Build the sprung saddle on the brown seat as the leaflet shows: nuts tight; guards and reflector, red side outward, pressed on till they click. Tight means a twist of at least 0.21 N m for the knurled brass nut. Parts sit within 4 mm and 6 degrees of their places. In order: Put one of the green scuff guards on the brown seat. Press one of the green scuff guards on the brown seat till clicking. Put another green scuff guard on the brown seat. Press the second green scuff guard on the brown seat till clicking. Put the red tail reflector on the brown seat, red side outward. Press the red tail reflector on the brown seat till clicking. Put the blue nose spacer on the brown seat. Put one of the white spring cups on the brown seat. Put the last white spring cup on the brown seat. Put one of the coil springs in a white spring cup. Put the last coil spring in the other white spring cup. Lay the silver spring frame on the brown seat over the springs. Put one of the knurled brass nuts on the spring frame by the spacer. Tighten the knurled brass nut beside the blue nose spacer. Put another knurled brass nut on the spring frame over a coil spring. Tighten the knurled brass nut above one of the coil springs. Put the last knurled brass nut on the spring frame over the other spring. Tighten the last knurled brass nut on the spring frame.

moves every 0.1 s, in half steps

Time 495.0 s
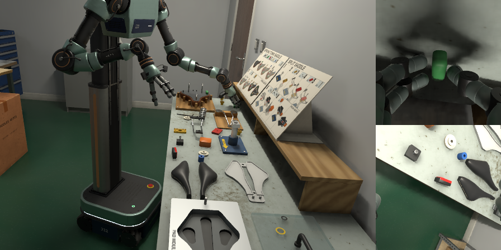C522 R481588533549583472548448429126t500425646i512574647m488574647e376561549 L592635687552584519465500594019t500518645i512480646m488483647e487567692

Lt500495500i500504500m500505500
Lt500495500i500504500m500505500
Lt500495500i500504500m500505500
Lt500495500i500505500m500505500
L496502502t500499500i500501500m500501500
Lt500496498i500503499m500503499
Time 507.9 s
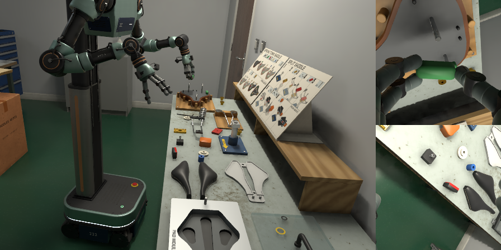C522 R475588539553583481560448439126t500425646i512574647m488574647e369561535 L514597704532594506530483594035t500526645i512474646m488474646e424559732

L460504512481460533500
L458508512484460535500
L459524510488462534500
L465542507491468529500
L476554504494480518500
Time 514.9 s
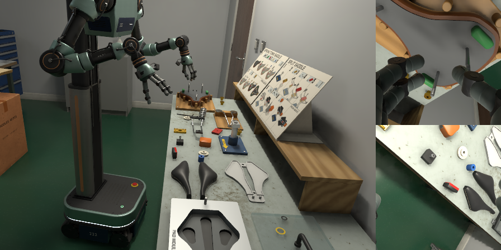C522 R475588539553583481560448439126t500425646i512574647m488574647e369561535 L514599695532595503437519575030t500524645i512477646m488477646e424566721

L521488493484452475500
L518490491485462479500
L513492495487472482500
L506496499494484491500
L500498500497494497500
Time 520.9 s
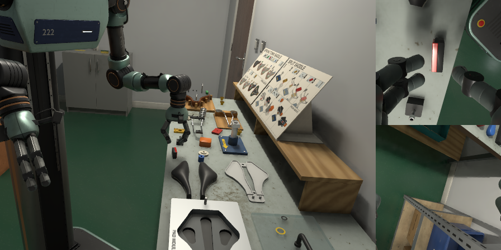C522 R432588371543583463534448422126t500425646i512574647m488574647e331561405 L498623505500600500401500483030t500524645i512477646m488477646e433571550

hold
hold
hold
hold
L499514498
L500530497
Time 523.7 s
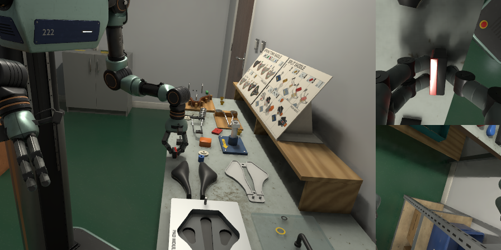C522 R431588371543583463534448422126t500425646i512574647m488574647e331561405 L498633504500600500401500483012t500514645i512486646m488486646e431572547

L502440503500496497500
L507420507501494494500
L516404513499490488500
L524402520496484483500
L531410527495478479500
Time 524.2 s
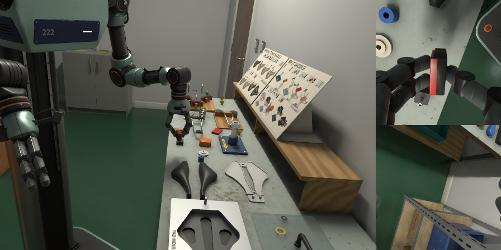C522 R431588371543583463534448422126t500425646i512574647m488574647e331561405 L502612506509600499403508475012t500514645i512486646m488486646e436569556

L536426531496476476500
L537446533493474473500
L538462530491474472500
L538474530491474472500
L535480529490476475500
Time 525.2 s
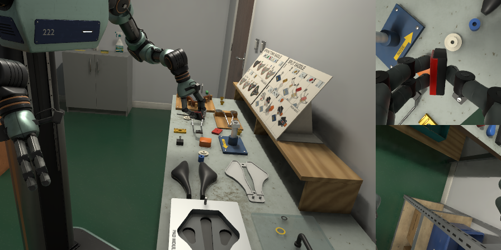C522 R432588371543583463534448422126t500425646i512574647m488574647e331561405 L518597518544590497426534442012t500514645i512486646m488486646e448546586

L497498500
hold
hold
B500505503
B500512508
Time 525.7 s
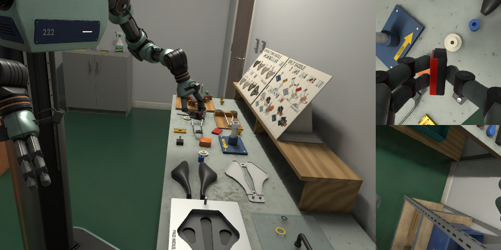C522 R432588371543583464534448422126t500425646i512574647m488574647e332561406 L518597519544590497426534442012t500514645i512486646m488486646e448545587

B500521514
B500530520
B500539525
B500547529
B500553534
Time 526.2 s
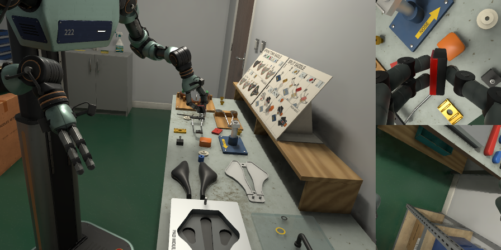C522 R449588390546583467540448425126t500425646i512574647m488574647e346562417 L523597544544590500431534437012t500514645i512486646m488486646e448545607

B499558538
B499563541
B499566543
B498570546
B498571546
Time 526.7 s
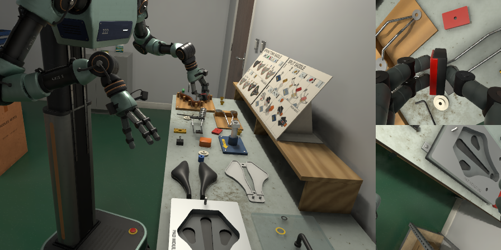C522 R475589426550583474550448431126t500425646i512574647m488574647e372561441 L527597589544590506440534428012t500514645i512486646m488486646e444545645

B498572547
B498572547
B498568545
B499565542
B499561540
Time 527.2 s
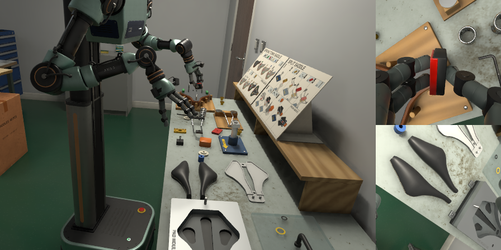C522 R501588481554583483562448441126t500425646i512574647m488574647e395561473 L523597651542590513454534418012t500514645i512486646m488486646e432544686

B499557537
B499549532
B500544529
B500534523
B500526517
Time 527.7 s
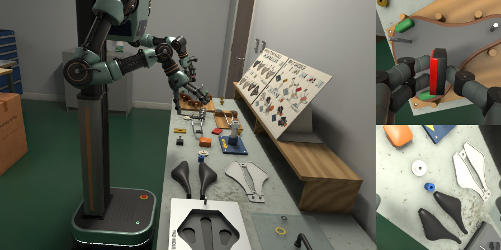C522 R512588518555583489568448449126t500425646i512574647m488574647e408561497 L514597689540590518464534413012t500514645i512486646m488486646e420545712

B500518512
B500509506
hold
hold
hold
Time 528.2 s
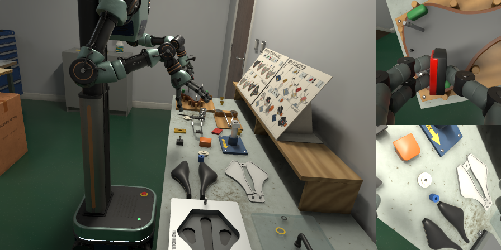C522 R514588524556583491569448450126t500425646i512574647m488574647e410561501 L512597695540590519466534412012t500514645i512486646m488486646e417545717

hold
hold
L505498514496494502500
L512498525490488507500
L521498539487482511500
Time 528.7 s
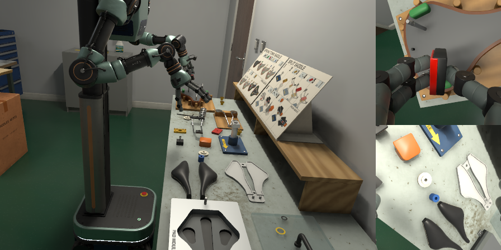C522 R514588524556583491569448450126t500425646i512574647m488574647e410561502 L513597697537591518469531410012t500514645i512486646m488486646e420542720

L525498548485476515500
L525500550483474517500
L525504550483474519500
L523506547483476521500
L521512543484478523500
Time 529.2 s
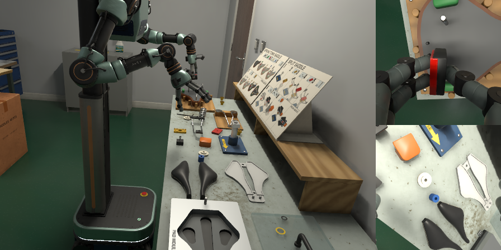C522 R514588524556583491569448450126t500425646i512574647m488574647e410561501 L520598710518598510487512402012t500514645i512486646m488486646e432542722

L521520543485478523500
L518532535487480521500
L512546523491486517500
L505556512497494510500
L500554504
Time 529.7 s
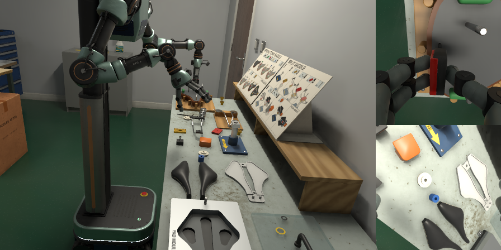C522 R514588524555583491569448450126t500425646i512574647m488574647e410561501 L524609718500600500500500400012t500514645i512486646m488486646e444552712

L498544500
L496526498
L498508498
Lt500489496i500510496m500510496
hold
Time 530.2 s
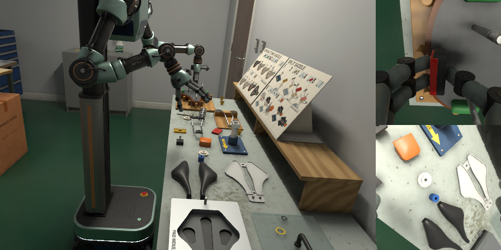C522 R514588524556583491569448450126t500425646i512574647m488574647e410561501 L524615718500600501500501400012t500514645i512486646m488486646e445555709

hold
hold
L498506498
L498516498498498498500
L500520498
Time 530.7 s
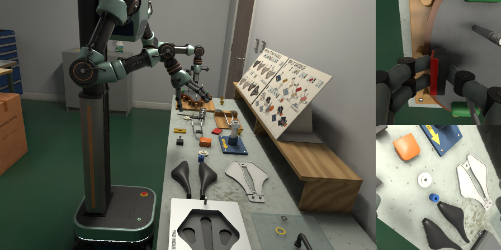C522 R514588524556583491569448450126t500425646i512574647m488574647e410561501 L524617718500600501501501400012t500515645i512486646m488486646e445555708

L500516498
L498508498
hold
L498498500
hold
Lt500491496i500507497m500508497
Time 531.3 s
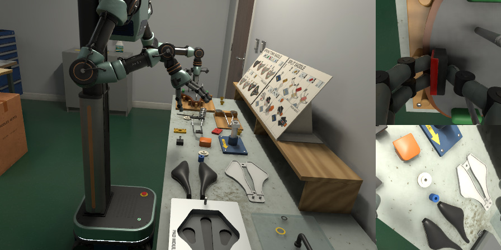C522 R514588524556583491569448450126t500425646i512574647m488574647e410561501 L524620718501600500501500400012t500515645i512486646m488486646e445556707

Lt500497499i500502499m500503499
Lt500501500i500499500m500499500
Lt500502500i500498500m500498500
Lt500503500i500497500m500497500
Lt500504500i500496500m500496500
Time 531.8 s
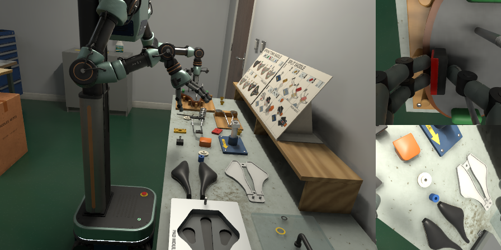C522 R514588524556583491569448450126t500425646i512574647m488574647e410561501 L524620718501600500501500400017t500517646i512484646m488484646e445556707

Lt500504500i500496500m500496500
Lm500497500
Lm500498500
Lt500501500
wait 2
L498496498
L498480498
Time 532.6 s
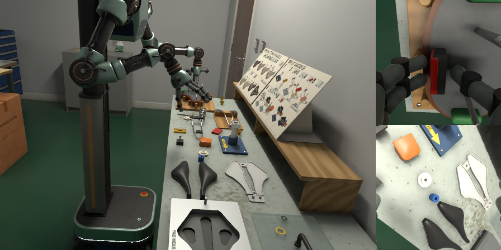C522 R514588524556583491569448450126t500425646i512574647m488574647e410561501 L524619718501600500501500400025t500522646i512480646m488480647e445556707

L498466502
L497466516
L498478528
L498494526
L499508514
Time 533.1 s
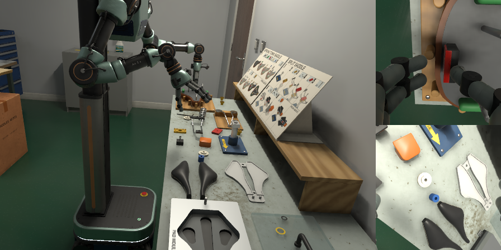C522 R514588524556583491569448450126t500425646i512574647m488574647e410561501 L524614722501600500501500400025t500522646i512480646m488480647e445552711

L498514504
L498514498
L496520500
L496524502
L498528504
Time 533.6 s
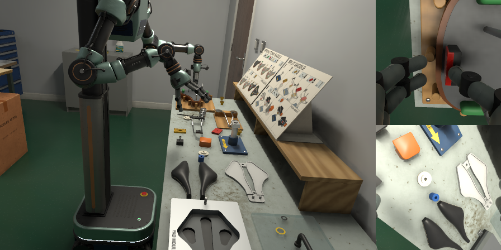C522 R514588523556583491569448450126t500425646i512574647m488574647e410561502 L524615722501600499501499400023t500519644i512480646m488479647e445553711

L498532504t500503502
L496532506t500505503
Lt500508504
Lt500509505
Lt500510506
L496528504t500511506
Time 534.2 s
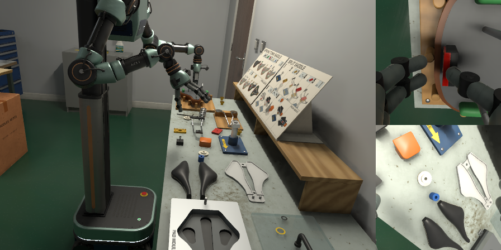C522 R513588523556583491569448450126t500425646i512574647m488574647e410561502 L524616722501600499501499400020t500517643i512480646m488479647e446553710

L498518504t500512506
L498504504t500513506
L498494504t500512505
L498484500t500510503
L496484496
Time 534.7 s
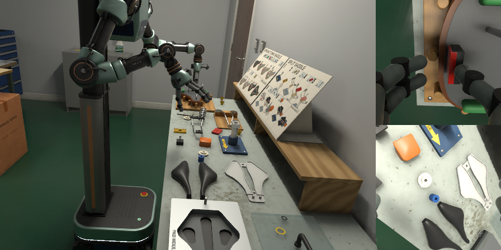C522 R514588524555583491569448450126t500425646i512574647m488574647e410562501 L524614723500600499501499400032t500529649i512480646m488479647e445552712

Lt500496498
Lt500492497
Lt500493497
L500496500t500499498i500496500m500496500
L500476500t500502499
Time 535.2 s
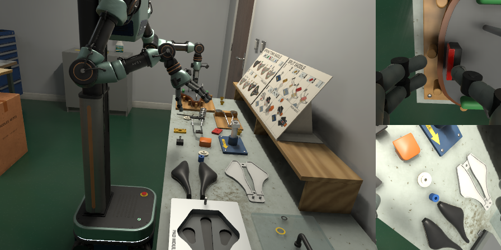C522 R514588524556583491569448450126t500425646i512574647m488574647e410561501 L524612723501600500501500400027t500523646i512479646m488479647e445551712

L500454496500502498500
L497446484505510490500
L496450468511516481500
L495464458515520477500
L497480456517522477500
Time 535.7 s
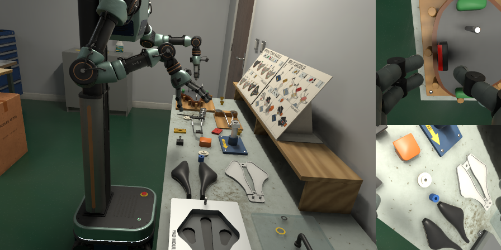C522 R514588524556583491569448450126t500425646i512574647m488574647e410561501 L524602719510599505493506400033t500526645i512476646m488476647e437545719

L497488456516524477500
L499488456516524477500
L499486456518524477500
L497488456519522479500
L498490464517516483500
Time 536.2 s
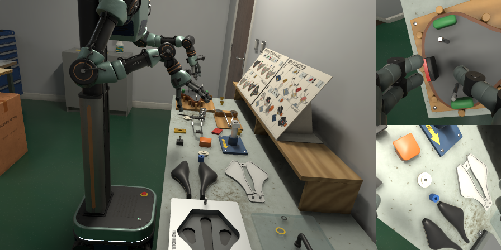C522 R514588524555583491569448450126t500425646i512574647m488574647e410561501 L525598706535592518474528407033t500526645i512476646m488476647e428546718

L498492474513512487500
L499494486
L498496496502502498500
hold
L498500500
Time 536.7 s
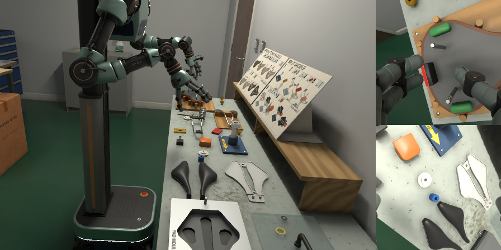C522 R514588524556583491569448450126t500425646i512574647m488574647e410561501 L525597703541589521471535411033t500526645i512476646m488476647e425549715

hold
hold
B500496498
B500488493
B500479488
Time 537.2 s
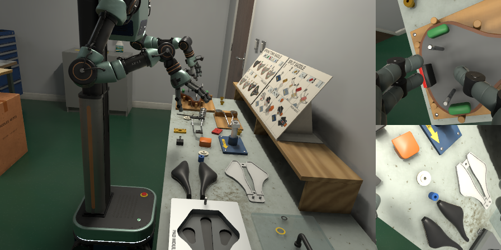C522 R513588522555583490569448450126t500425646i512574647m488574647e409561500 L526597701541589520470534411033t500526645i512476646m488476647e426549713

B500471483
B499464479
B499457474
B499449470
B499444467
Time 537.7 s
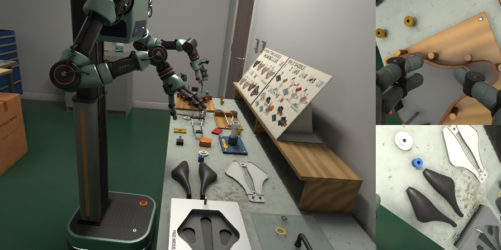C522 R507588493554583485564448444126t500425646i512574647m488574647e401561480 L534597671543589517463535414033t500526645i512476646m488476647e435549691

B498439464
B498435461
B498433460
B498430458
B497426456
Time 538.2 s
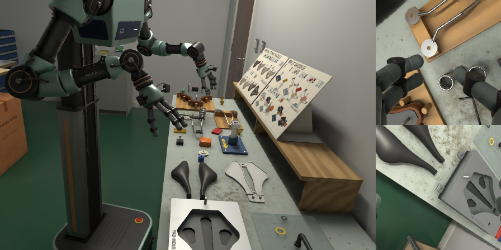C522 R489588446552583478556448435126t500425646i512574647m488574647e383561449 L542597618545589511451535420033t500526645i512476646m488476647e447549653

B497428457
B498429458
B498430459
B498432460
B498437462
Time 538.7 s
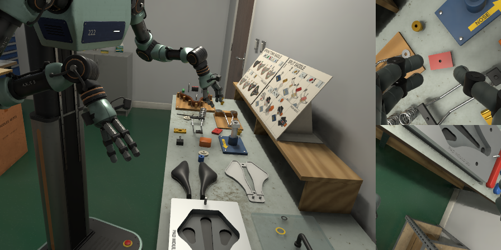C522 R463589399548583470545448428126t500425646i512574647m488574647e359561418 L541597561546589504439535429033t500526645i512476646m488476647e454549610

B498440464
B498446468
B499452471
B499459475
B500467480
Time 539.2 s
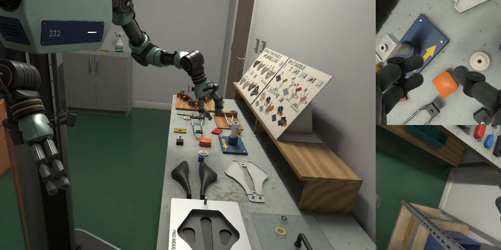C522 R439589367544583465536448423126t500425646i512574647m488574647e337561399 L535597519546589499431535436033t500526645i512476646m488476647e454549578

B500474485
B500483490
B500492495
hold
hold
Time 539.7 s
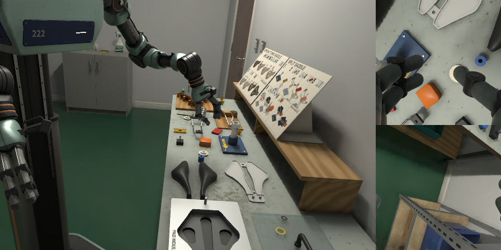C522 R431588359543583464534448422126t500425646i512574647m488574647e331561394 L533597507546589497429535439033t500526645i512476646m488476647e454549569

hold
hold
hold
hold
hold
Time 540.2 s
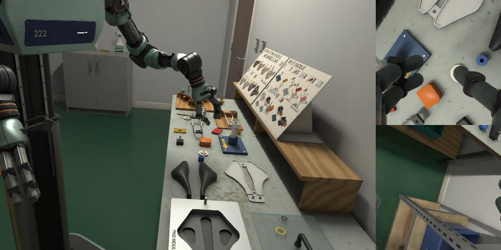C522 R432588359543583463534448422126t500425646i512574647m488574647e331561394 L533597507546589497429535439033t500526645i512476646m488476647e454549569

hold
L498500501
L496506498502504506500
L493514493505508511500
L491524487507514517500
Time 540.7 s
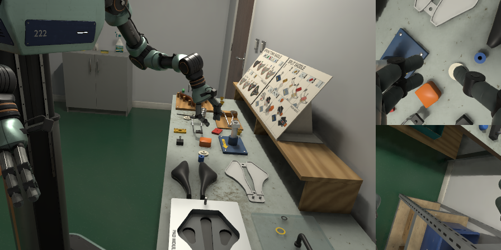C522 R432588359543583463534448422126t500425646i512574647m488574647e331561394 L533599507542590497426533441033t500526645i512476646m488476647e454552566

L487532482509518523500
L488536479508518526500
L488538479508520526500
L486538480507520527500
L485538481507522527500
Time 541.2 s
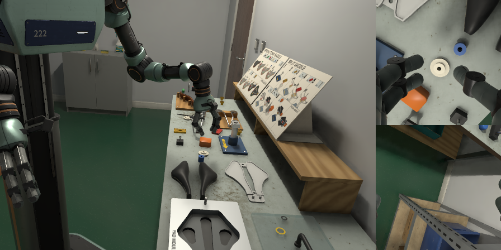C522 R432588359543583463534448422126t500425646i512574647m488574647e331561394 L529609502520598498411517458033t500526645i512476646m488476647e455562550

L485542481505522525500
L487546482504520524500
L491546487503514518500
L492542491501508512500
L493524497499504506500
